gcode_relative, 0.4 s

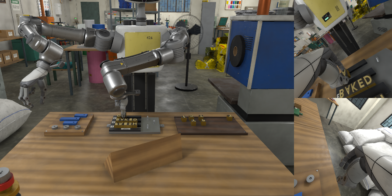R 525 -520 132, 0 0 -100, 61 -79 0, 29, tips 15 28 134, 25 73 135, 7 73 135, -11 44 72. L 499 -146 50, -16 4 -99, 98 -10 -16, 9, tips 16 -33 134, 16 -67 135, 7 -48 68, -11 -47 60. Base. Camera 1478 -184 478, -93 14 -34, 15 99 0

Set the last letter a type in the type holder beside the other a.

T2 G91 G1 X2.2 Y-1.2 Z-6.1 A0.1 B-1.3 C0.0 S0.0
